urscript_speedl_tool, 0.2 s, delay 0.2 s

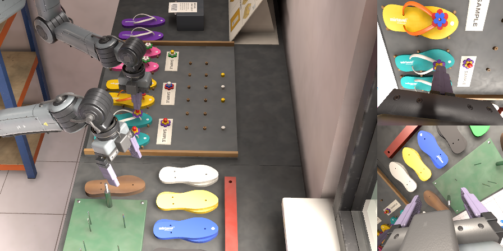R -182 1075 983, 24 97 -5, -49 8 -87, 94. L -183 1189 1362, 0 100 0, 98 0 -21, 0. Base. Camera 2080, -1 69 73, 100 1 0

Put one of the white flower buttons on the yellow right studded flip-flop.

speedl(in_tool([0.000, 0.000, 0.000, 0.00, 0.00, 0.00]), a=5) # right
rq_move(0) # right
speedl(in_tool([0.015, 0.199, 0.007, 0.00, 0.00, 0.00]), a=5) # left
rq_move(182) # left
set_base([0.000, 0.000, 0.00])
